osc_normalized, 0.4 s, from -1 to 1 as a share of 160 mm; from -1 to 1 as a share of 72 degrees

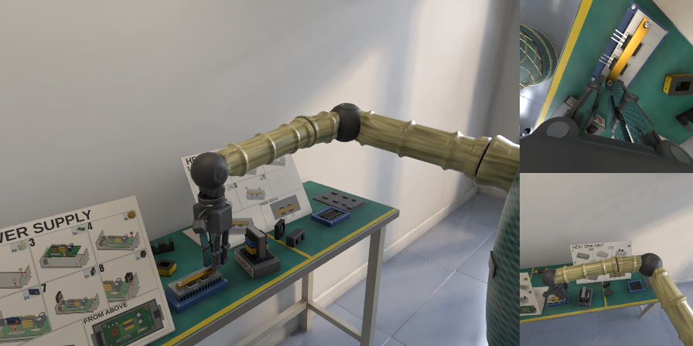R 788 94 73, 0 0 -100, 99 -17 0, 15. Base. Camera 359 738 566, 40 -85 -33, -91 -42 -2

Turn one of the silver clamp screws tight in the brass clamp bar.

[0.026, 0.003, 0.004, 0.001, 0.000, 0.246, 0.73, 0.000, 0.000, 0.000]
